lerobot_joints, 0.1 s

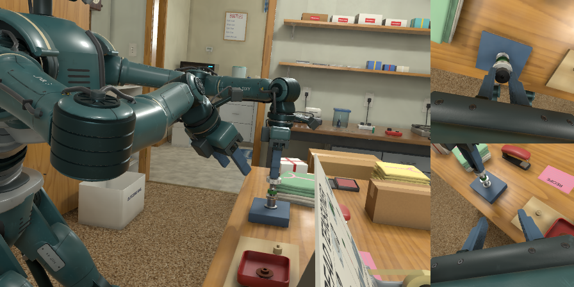R joints 74 45 -78 126 -128 63 45, 457 -49 175, 53 46 -71, 65 -76 -1, 56. L joints 83 20 -81 66 -99 94 -142, 572 124 123, -1 0 -100, -11 -99 0, 25. Torso joints 332. Base. Camera 409 -873 380, 1 98 -19, 100 1 9
{"right_j1.pos": 74.5, "right_j2.pos": 45.1, "right_j3.pos": -78.1, "right_j4.pos": 126.4, "right_j5.pos": -127.8, "right_j6.pos": 62.8, "right_j7.pos": 44.7, "right_grip.pos": 51, "left_j1.pos": 83.0, "left_j2.pos": 20.3, "left_j3.pos": -80.5, "left_j4.pos": 65.6, "left_j5.pos": -98.8, "left_j6.pos": 94.0, "left_j7.pos": -142.0, "left_grip.pos": 22, "t1.pos": 332.1, "forward.pos": 0.0, "left.pos": 0.0, "turn_left.pos": 0.0}

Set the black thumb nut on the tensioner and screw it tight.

{"right_j1.pos": 74.5, "right_j2.pos": 45.1, "right_j3.pos": -78.1, "right_j4.pos": 126.3, "right_j5.pos": -127.7, "right_j6.pos": 62.8, "right_j7.pos": 44.6, "right_grip.pos": 51, "left_j1.pos": 83.6, "left_j2.pos": 20.2, "left_j3.pos": -81.5, "left_j4.pos": 64.9, "left_j5.pos": -98.1, "left_j6.pos": 93.5, "left_j7.pos": -163.6, "left_grip.pos": 11, "t1.pos": 332.1, "forward.pos": 0.1, "left.pos": -0.1, "turn_left.pos": 0.0}
